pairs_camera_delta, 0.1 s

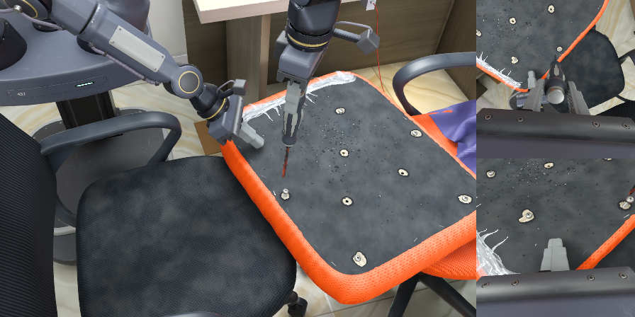R 42 -37 1099, 68 53 50, -13 76 -64, 0. L 97 -102 833, -6 63 78, -41 69 -59, 35. Camera 1470, 0 -65 -76

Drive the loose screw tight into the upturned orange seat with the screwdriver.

R: position x=+0 y=+2 z=+1 rotation rx=+0.0 ry=-0.1 rz=+0.2 | L: position x=-7 y=+6 z=-10 rotation rx=-1.4 ry=+2.4 rz=-2.1 grip=-9
